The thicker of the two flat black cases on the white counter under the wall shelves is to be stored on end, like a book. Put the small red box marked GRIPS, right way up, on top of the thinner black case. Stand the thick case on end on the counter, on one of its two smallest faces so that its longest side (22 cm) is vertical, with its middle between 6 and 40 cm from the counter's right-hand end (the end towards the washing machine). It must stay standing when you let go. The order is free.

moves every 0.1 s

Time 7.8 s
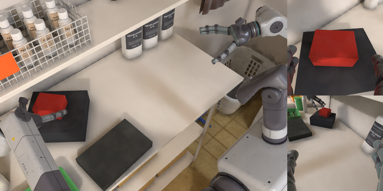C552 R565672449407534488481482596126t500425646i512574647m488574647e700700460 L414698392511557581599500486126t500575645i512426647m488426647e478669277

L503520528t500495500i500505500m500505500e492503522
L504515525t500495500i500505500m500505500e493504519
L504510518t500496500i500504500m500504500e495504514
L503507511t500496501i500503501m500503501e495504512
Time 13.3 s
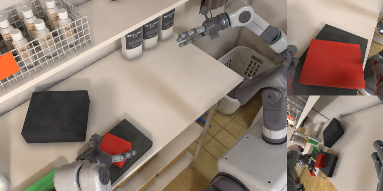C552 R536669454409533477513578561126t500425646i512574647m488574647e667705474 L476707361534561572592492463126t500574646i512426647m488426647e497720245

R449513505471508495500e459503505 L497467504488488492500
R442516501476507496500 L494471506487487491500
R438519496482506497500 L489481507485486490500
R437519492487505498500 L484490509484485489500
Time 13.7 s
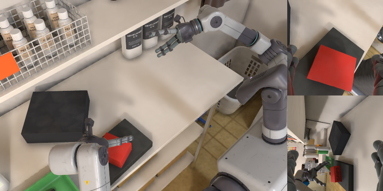C552 R512677454408531475523592531126t500425646i512574647m488574647e649706475 L472697364530571564595474484126t500575646i512426647m488426647e490705249

R438519489491503499500 L480498511484484489500
R439518488493502499500 L478501512484484490500
R440518488495502499500 L478503512485485490500
R439518487495502500500 L479503511486486491500
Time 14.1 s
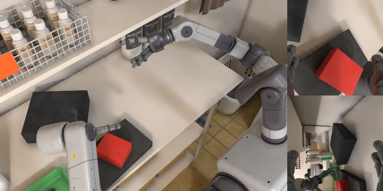C552 R485685450408531474526594521126t500425646i512574647m488574647e626708472 L463699369529580553590459513126t500575646i512426647m488426647e485689255

R440518487495502500500 L482504509488488492500
R440518487495502500500 L485503508489489493500
R441517487496502500500 L488502507492492495500e493482518
R441517487496503500500 L492500505495494497500
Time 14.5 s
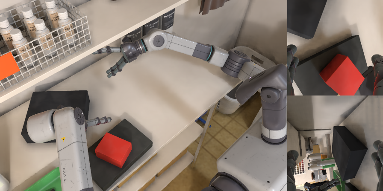C552 R459693445408530473527595513126t500425646i512574647m488574647e604709461 L456701372530584545583454531126t500575646i512426647m488426647e482679263

R445516488496503500500 L497500502497497499500
R452514489496502500500
R465510492497501500500
R478506495
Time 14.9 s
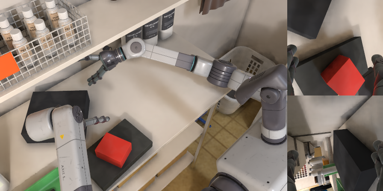C552 R440699441408529473528596508126t500425646i512574647m488574647e586707446 L455701372529585544582454534126t500575646i512426647m488426647e482678264

R491502499 L502497500
R499499500500501501500
hold
R503498500500501500500
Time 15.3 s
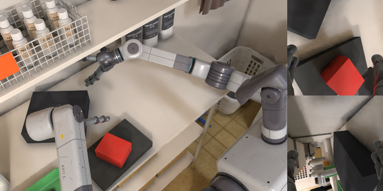C552 R439700441408529474528596508126t500425646i512574647m488574647e583707442 L455701372529585544582454533126t500575646i512426647m488426647e482678264

hold
hold
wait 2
R503497500
R505496500 L502498501
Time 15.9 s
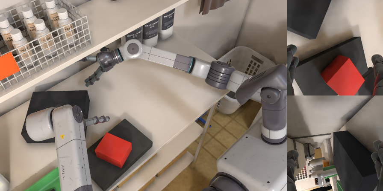C552 R439700441408529474528596508126t500425646i512574647m488574647e583707443 L455701372529585544582454533126t500575646i512426647m488426647e482678264

hold
R504497499
hold
hold
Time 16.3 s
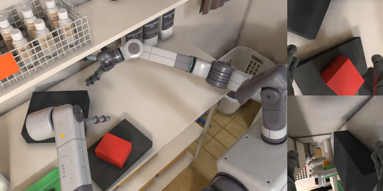C552 R439700441408529474528596508126t500425646i512574647m488574647e584707443 L455701373529585544582454533126t500575646i512426647m488426647e482678264

R497500495 L501506501
R491504489500499500500 L501514503
R486507481500498500500 L500523507
R486508478 L499525510
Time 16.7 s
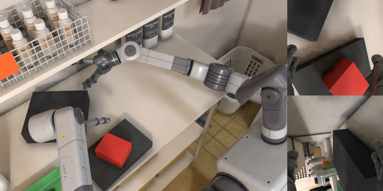C552 R435702437408529473528596508126t500425646i512574647m488574647e580706438 L455707374529585544582454533126t500575646i512426647m488426647e481679264

R491506478500499501500 L500520514
R497503480 L501510516
R502501483 L502504516500500500500
R504500485 L502500513
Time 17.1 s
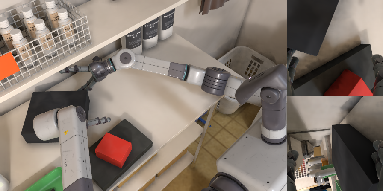C552 R432704430408528473527596509126t500425646i512574647m488574647e578707434 L455713380529585543582454534126t500575646i512423645m488426647e480677268

R503500486 L501500510t500500499i500503501
Li500507503
Li500511505
Lt500501500i500513506
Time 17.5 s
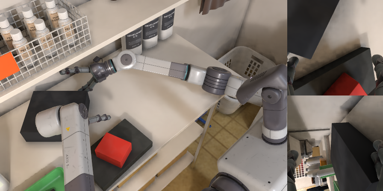C552 R432704429408529474527596512126t500425646i512574647m488573647e578707435 L455713381528586543581455537126t500575645i512418643m488426647e480675269

R502498489 L501498504i500514506
R506493492495500499500 L504495506503506501500i500516506
R511487495495501500500m500502500 L507491508503507503500i500517507
R520480500495503502500m500501500 L514485510502509506500i500519507
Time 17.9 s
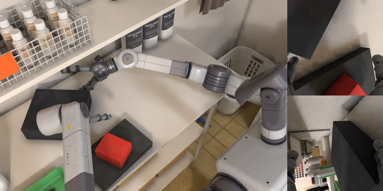C552 R434702430408529475527596511126t500425646i512574647m488580644e580707438 L455712382527587542583457536126t500575645i512418643m488426647e480675270

R529475503495505503500m500496502 L520479512502511509500i500521508
R540474506495507503500m500493503 L527479512502513511500i500523508
R548476505494508503500m500491504 L532483512503515512500i500523508
R553481504494509504500m500489504 L535488511503516512500i500523508
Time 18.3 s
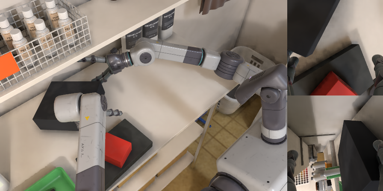C552 R450694436404524485523597508126t500425645i512574647m488582643e595704455 L465706385520590539592469525126t500575645i512422645m488426647e481671271

R557484502494509504500m500487505 L536491510503517513500i500523508e500495505
R558485500494509504500m500485505 L537492510504517513500i500523507e500495505
R558485500494508504500m500484506 L539492511504516513500i500522507e500495505
R556483499494507504500m500483506 L540491512504515512500
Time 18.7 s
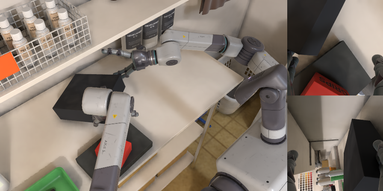C552 R474689441402519497519598505126t500425645i512574647m488581643e617698469 L479704388510592539599485509126t500575646i512426647m488426647e481669270

R553483499494506504500m500482507 L540491512504514512500i500521506
R551481500494505504500m500480507 L540489513505513511500
R549479501493504504500m500479507e538502509 L540487513505512511500
R546478501493502504500m500479507 L541485513505511510500
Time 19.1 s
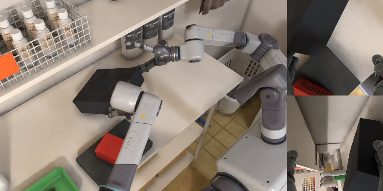C552 R494683445401516505516599503126t500425645i512574647m488578645e635698475 L493701391501591542600500498126t500575646i512426647m488426647e483665272

R546476501493501504500m500479507 L542484514505510510500
R544476501m500479507 L543483515505508510500e504479516
R542475502493499504500m500479507 L542482516505507509500
R540475502492499504500 L542482515505507509500
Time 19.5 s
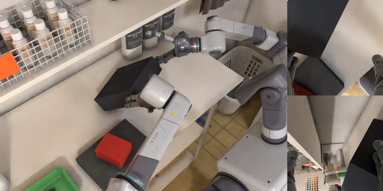C552 R513674449401515506515599501126t500425646i512574647m488575646e652696476 L508695396491588547599513496126t500575646i512426647m488426647e486656276

R541475502492499504500m500480506e537499498 L542482515505508509500
R540475502492498504500m500480506e537499496 L541481515504508508500
R538476503492498503500e534498494 L541482516503508507500
R531480503491499500500m500480506e524499495 L536482515501507503500
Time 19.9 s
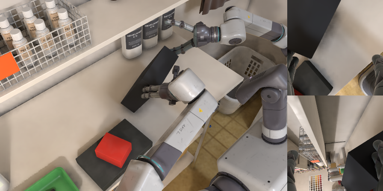C552 R529666454401515505515599498126t500425646i512574647m488574647e669694474 L523688400483584551597523494126t500575646i512426647m488426647e491645282

R524484502490500497500m500480505 L531483513499507498500i500520506
R516489501489500495500 L525484511497508494500
R510492500489500495500 L520486509496508492500
R504495498489501495500 L516488508496507492500
